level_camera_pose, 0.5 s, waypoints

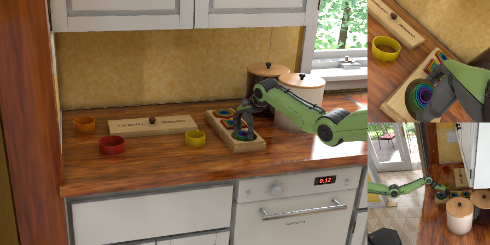R 238 659 1473, 2 100 1, -38 0 92, 73, tips 16 2 124, 24 91 125, 6 91 125, -10 41 64. Base. Camera 710, 1 39 92, 100 -2 0
R560665618502600501462500592073t500500500i500500500m500500500r500500500 B500500500

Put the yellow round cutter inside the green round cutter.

R560657616502600501463500593073r500500501
